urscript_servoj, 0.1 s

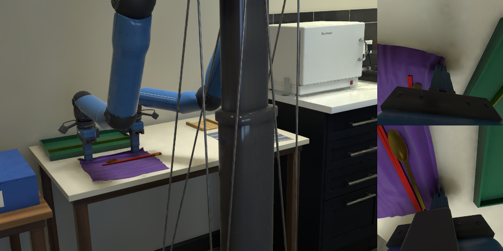R joints -25 16 80 -1 -94 -52, 498 -24 18, 3 -1 -100, 97 -23 3, 2. L joints -7 16 79 0 -93 -96, 542 159 18, 3 -1 -100, 97 -23 4, 2. Torso joints 722. Base. Camera -948 907 568, 74 -62 -26, -65 -76 -4
servoj([-0.4396, 0.2714, 1.4018, -0.0201, -1.6447, -0.9005]) # right
rq_move(250) # right
servoj([-0.1199, 0.2815, 1.3863, 0.0065, -1.6309, -1.6802]) # left
rq_move(250) # left
set_torso([0.722])
set_base([0.000, 0.000, 0.0000])

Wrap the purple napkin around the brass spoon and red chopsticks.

servoj([-0.5023, 0.1794, 1.5596, -0.1088, -1.6251, -0.8490]) # right
rq_move(255) # right
servoj([-0.1080, 0.1641, 1.5767, 0.0188, -1.5800, -1.6912]) # left
rq_move(255) # left
